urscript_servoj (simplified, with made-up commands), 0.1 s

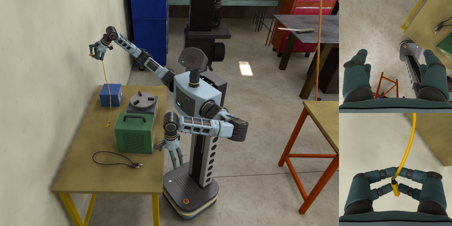R joints 140 75 -94 80 -109 100 75, 473 -575 561, 58 -35 -73, -2 89 -45, 0, tips 19 -3 109, 19 7 110, -19 11 107, -19 -12 108. L joints 144 60 -125 101 -63 99 -55, 436 310 383, 0 0 -100, 0 -100 0, 112, tips 19 66 131, 19 -66 131, -19 -66 131, -19 66 131. Torso joints 756. Base. Camera 868 934 1268, -44 -64 -63, -83 56 1
right: servoj([2.4519, 1.3025, -1.6326, 1.3909, -1.9085, 1.7411, 1.3044])
right: rq_move(255)
right: set_thumb([0.019, -0.003, 0.109])
right: set_index([0.019, 0.007, 0.110])
right: set_middle([-0.019, 0.011, 0.107])
right: set_ring([-0.019, -0.012, 0.108])
left: servoj([2.5173, 1.0467, -2.1813, 1.7581, -1.1036, 1.7313, -0.9616])
left: rq_move(0)
left: set_thumb([0.019, 0.066, 0.131])
left: set_index([0.019, -0.066, 0.131])
left: set_middle([-0.019, -0.066, 0.131])
left: set_ring([-0.019, 0.066, 0.131])
set_torso([0.756])
set_base([0.000, 0.000, 0.0000])

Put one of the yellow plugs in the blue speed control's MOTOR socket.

right: servoj([2.4495, 1.2972, -1.6338, 1.3901, -1.9080, 1.7398, 1.3087])
right: set_thumb([0.019, 0.010, 0.097])
right: set_index([0.019, -0.013, 0.091])
right: set_middle([-0.019, -0.004, 0.095])
right: set_ring([-0.019, 0.004, 0.095])
left: servoj([2.5132, 1.0460, -2.1828, 1.7510, -1.1053, 1.7299, -0.9684])
set_base([-0.020, -0.045, 0.0149])
